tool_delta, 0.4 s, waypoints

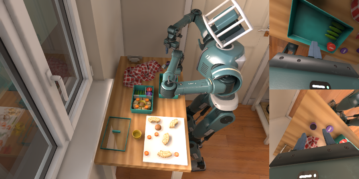R 255 985 1412, 1 100 2, 72 1 -70, 55. L 248 1006 1132, -1 100 0, -8 0 100, 0. Base. Camera 1099, -2 70 72, 100 3 0

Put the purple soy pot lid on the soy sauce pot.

R461564530499500566500 L538390484500499462501
